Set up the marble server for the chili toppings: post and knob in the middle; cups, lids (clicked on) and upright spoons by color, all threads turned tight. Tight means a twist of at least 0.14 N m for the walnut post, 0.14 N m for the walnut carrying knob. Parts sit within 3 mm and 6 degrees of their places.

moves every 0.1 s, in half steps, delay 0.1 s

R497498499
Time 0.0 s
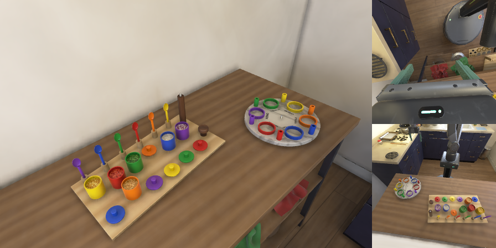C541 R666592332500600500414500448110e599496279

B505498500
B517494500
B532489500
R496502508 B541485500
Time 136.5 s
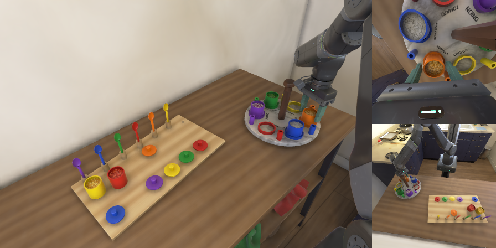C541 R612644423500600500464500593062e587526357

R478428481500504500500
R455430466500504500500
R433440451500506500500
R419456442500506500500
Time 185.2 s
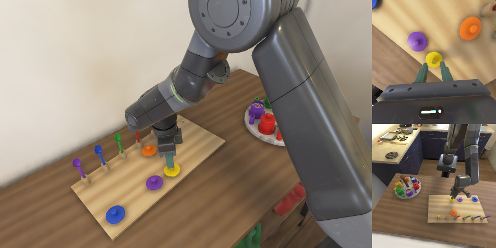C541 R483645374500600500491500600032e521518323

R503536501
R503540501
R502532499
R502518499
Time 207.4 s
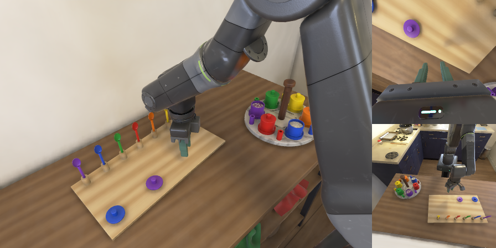C541 R494633372500600500520500598032e534509318

R409524458
R416532463
R430538468
R456536479
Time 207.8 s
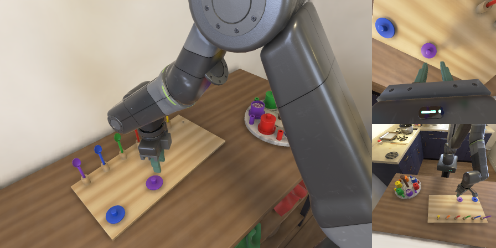C541 R474639364500600500520500598032e521515316

R480530489
R495516496500498500500
hold
hold
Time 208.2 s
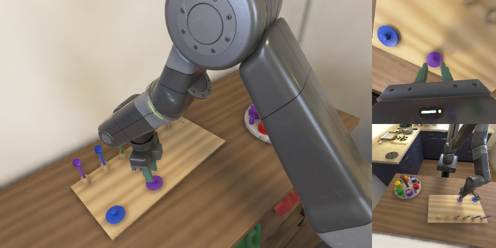C541 R470645362501600500519500598032e515519316

hold
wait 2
R506500501
hold
hold
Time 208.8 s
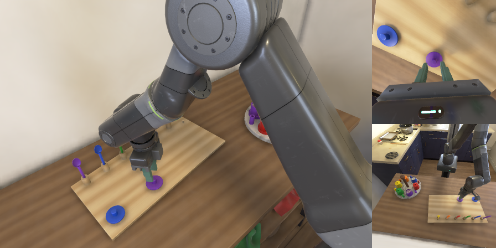C541 R470645362501600500519500598032e515519316

hold
R503516501
R503534501
R503540501
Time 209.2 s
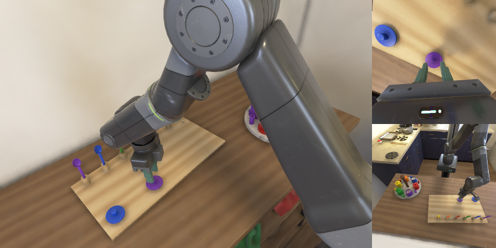C541 R470647362501600500519500598032e514520317

R504534499
R503518498
hold
hold
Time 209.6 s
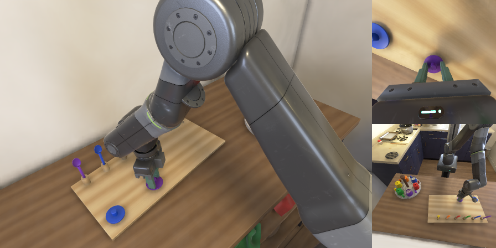C541 R470653362501600500519500598032e511524319

R503498501501500502468
hold
hold
R502498499
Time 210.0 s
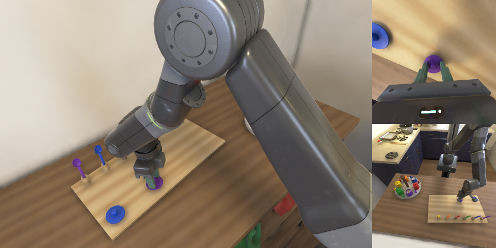C541 R470653362500600500519500598032e511524319

hold
hold
R503496501
R506482501
R512466507
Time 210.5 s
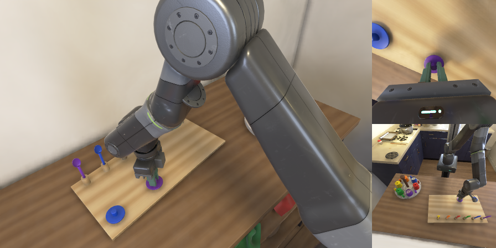C541 R470653362500600500519500598014e511524319

R528448520
R545438534
R562440547
R576448557
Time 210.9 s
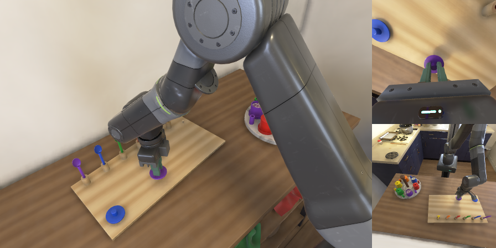C541 R476643367500600501519500598014e519518318

R582458563499500498500
R583466564
R583474564
R584478566
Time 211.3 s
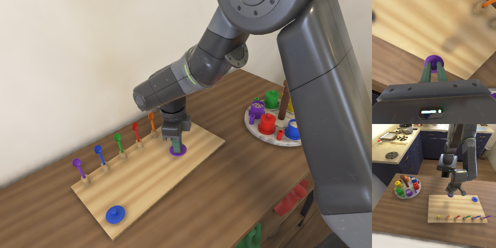C541 R492634380500600500519500598014e530513323

R586484565
R587488567
R587492567
R586496565
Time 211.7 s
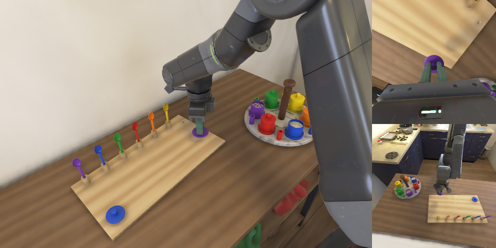C541 R511630395500600500519500598014e539512330

R584498566
R585498568
R587498567
R586500565
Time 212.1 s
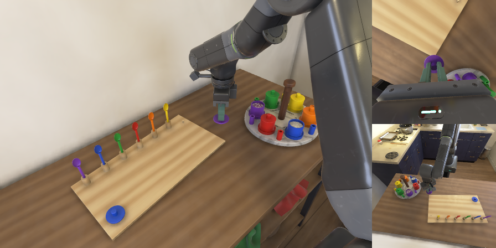C541 R530630410500600500519500598014e547515339

R584498566
R584498566
R584498566
R583500564
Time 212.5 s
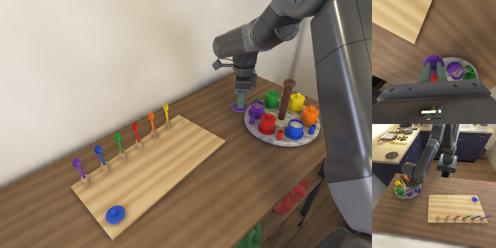C541 R548630425500600500519500598014e555519348

R576508557
R564518548
R540526531
R519528514
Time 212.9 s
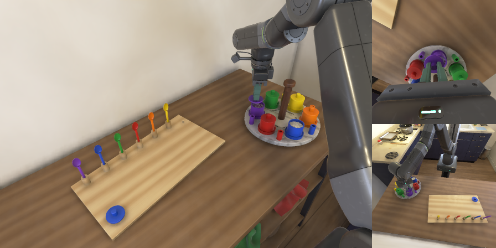C541 R565632438500600500519500598014e563527358

R504516502
R501504497
hold
hold
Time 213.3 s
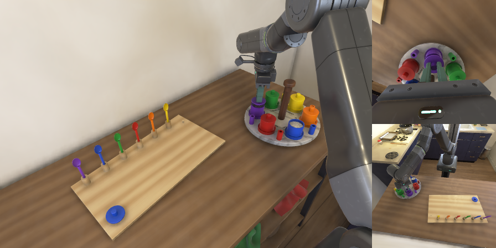C541 R568636440500600500519500598014e564530360

hold
hold
R498498497
R495498496
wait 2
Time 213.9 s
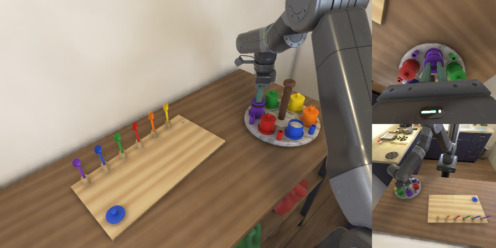C541 R567636440500600500519500598014e564530360

hold
R501504497
R502510496
R501514497
R499512498
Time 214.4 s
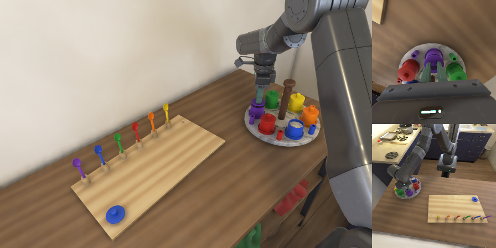C541 R567638440500600500519500598014e564530361

R499510498
R501508497
R501512497
R501518497
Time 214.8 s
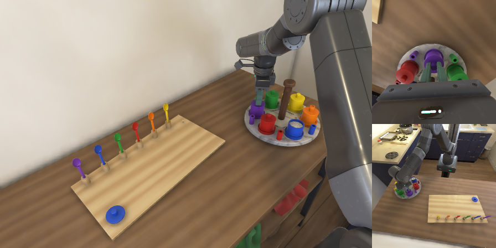C541 R567640440500600500519500598014e563531361

R499524496
R499528496
hold
hold
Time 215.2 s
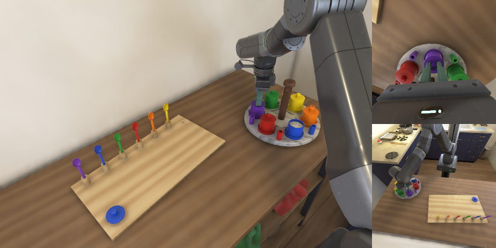C541 R568640440500600501519499598014e563531362

R501512497
R501500497498500501514
R501498497
hold
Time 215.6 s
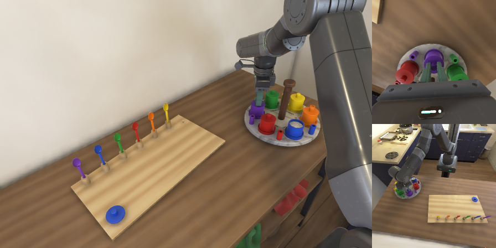C541 R568640440500600500519500598014e564531362

hold
hold
hold
R498496497
R498482497
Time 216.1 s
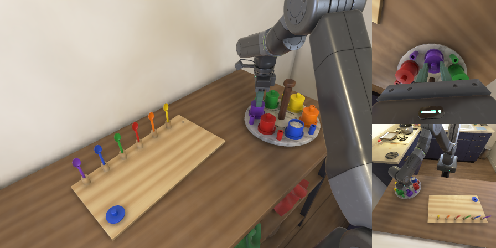C541 R568640440500600500519500598028e564531362

R494466492502498499500
R479450480
R462446466500496500504
R443462449
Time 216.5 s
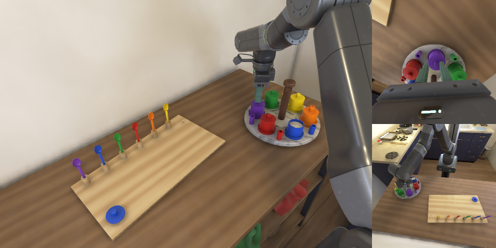C541 R564632437500600500518500598028e563527358

R428482438500496500500
R419492432500496500500
R417496428500496500500
R416498427500496500500
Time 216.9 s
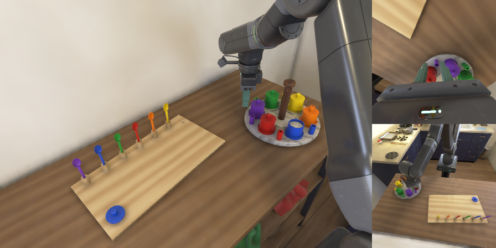C541 R549628424500600500515500599032e557519348

R416498427500496500500
R417500428498496501500
R419500427498494501500
R419500427
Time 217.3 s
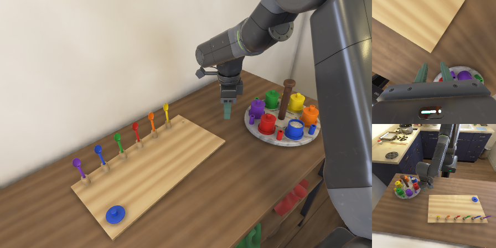C541 R530629408500600500511500599032e549514338

R416498427500496500500
R417498428500496500500
R417498428500496500500
R419500427498496501500
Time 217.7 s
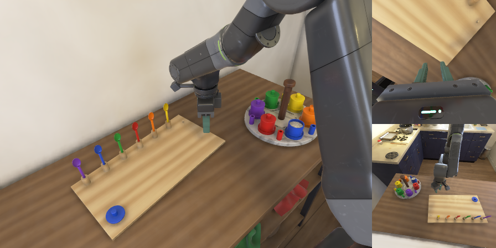C541 R512629393501600500508500600032e541511329

R419500427498494501500
R418500430
R417502428501496502500
R417504428501494502500
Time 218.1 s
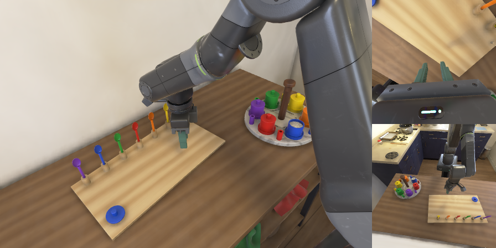C541 R493629377501600500505500600032e534510320

R420506429
R420508429498496501500
R420512429498494501500
R420514429
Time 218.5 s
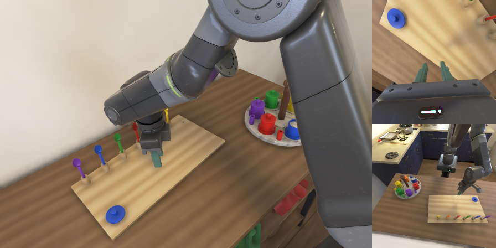C541 R475631362501600500501500600032e525511313

R418514430499496503500
R421520431498494501500
R422524432
R430532437500496500500
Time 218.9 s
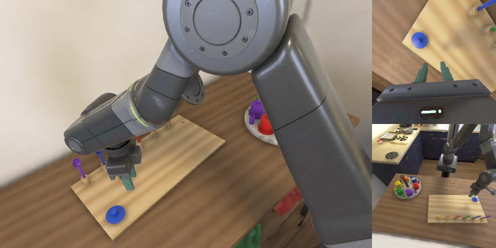C541 R457635346501600500497500600032e515515306

R441536446501496502500
R461536464
R480530482
R497518495
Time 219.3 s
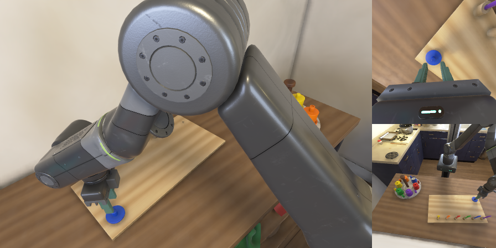C541 R445643336500600500495500600032e505522301

R502504499
hold
R502498499500498500500
hold
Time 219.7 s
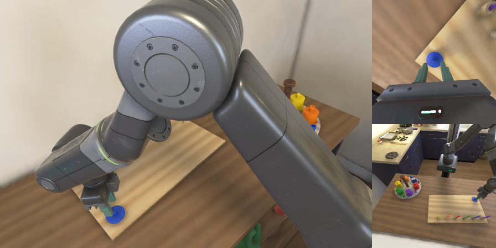C541 R444645336500600500495500600032e504524301

hold
R504498499
hold
R503502501
R502512503
R502522503
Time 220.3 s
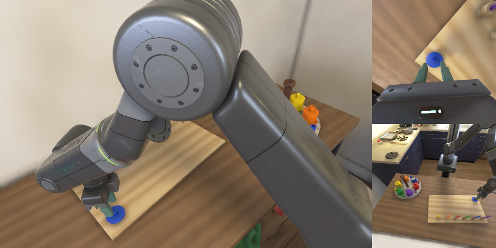C541 R444645336500600500494500600032e504524301

R501528502
R503528501
R504524499
R503516498
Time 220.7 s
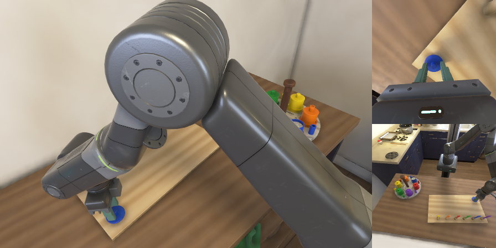C541 R444652337500600500494500600032e501527303

R502506499
hold
R503498501500500500467
hold
hold
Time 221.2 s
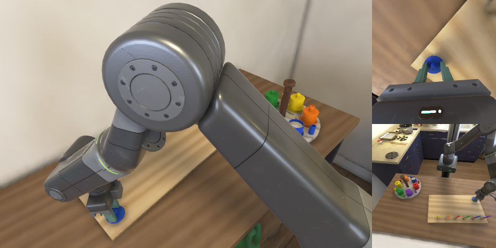C541 R444653337500600500494500600032e500528303

hold
hold
hold
R503494501
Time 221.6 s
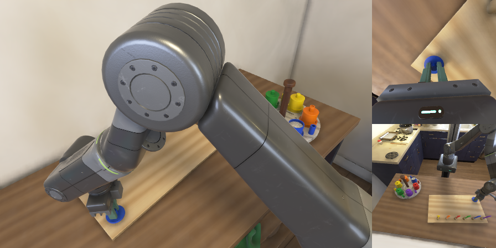C541 R444653337501600500494500600014e500528303

R506482501
R515466504
R537452516
R560442527
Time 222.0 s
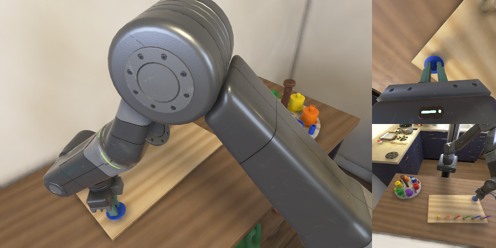C541 R447649338500600500494500600014e502526303

R578444536
R589454541
R595462544
R597468545
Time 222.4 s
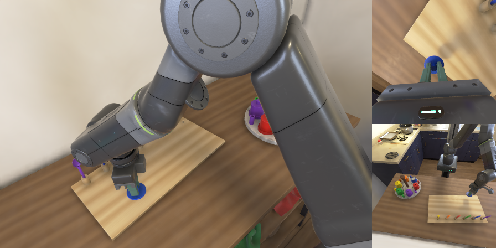C541 R464638346500600500494500600014e515515305

R598474544500500500500
R599478546
R599482546
R599484546
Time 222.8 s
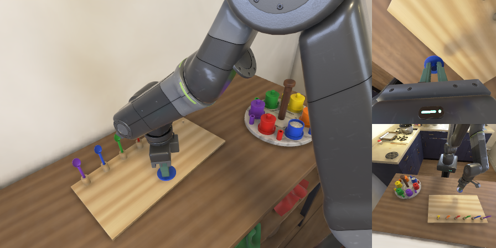C541 R485632356500600500494500600014e528508309

R602486546
R602490546
R599494546
R599496546
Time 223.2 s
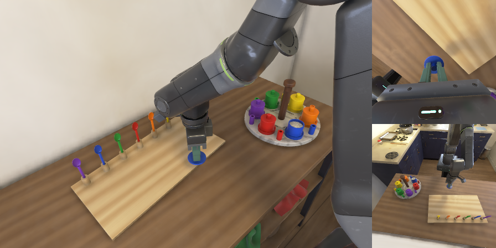C541 R507630366500600500494500600014e540504312

R600496548
R600498548
R599498546
R599498546
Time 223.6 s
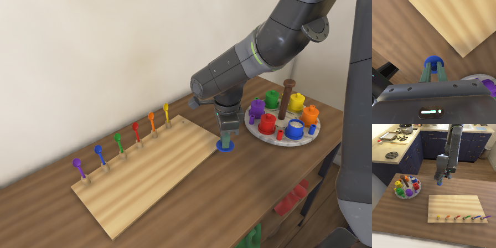C541 R529630377500600500494500600014e549503317

R599498546
R599500546
R599500546
R599500546
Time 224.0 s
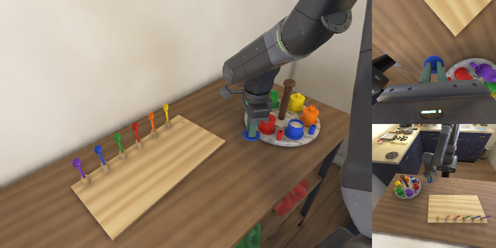C541 R551630387500600500494500600014e558503323

R599498546
R599498546
R599498546
R597500545
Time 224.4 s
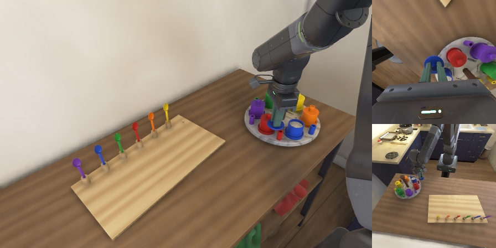C541 R572630398500600500494500600014e566506331

R590508543
R579520538
R553526524
R527526511
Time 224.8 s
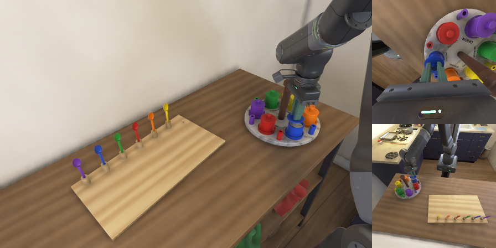C541 R591633407500600500494500600014e575511340

R508516502
hold
hold
hold
R498506497
